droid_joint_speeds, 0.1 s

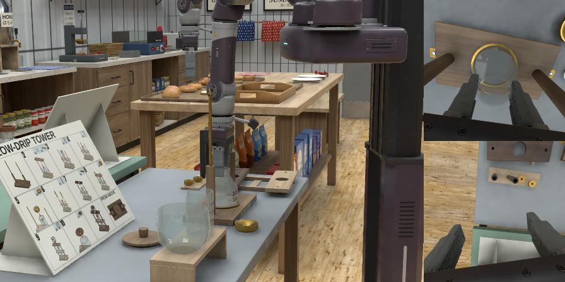R joints 43 42 22 78 0 39 -43, 398 -504 353, 0 0 -100, 0 100 0, 94. L joints -47 68 31 75 0 5 29, 307 -73 117, 0 0 -100, 30 95 0, 47. Torso joints 907. Base. Camera 354 1727 527, -1 -98 -18, -100 1 -1

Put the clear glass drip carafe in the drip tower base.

[0.00, 0.01, 0.00, -0.01, 0.00, 0.00, 0.00, 0.00, 0.03, 0.02, 0.00, -0.01, 0.04, 0.00, -0.07, 0.59, 0.000, 0.000, 0.000, 0.00]
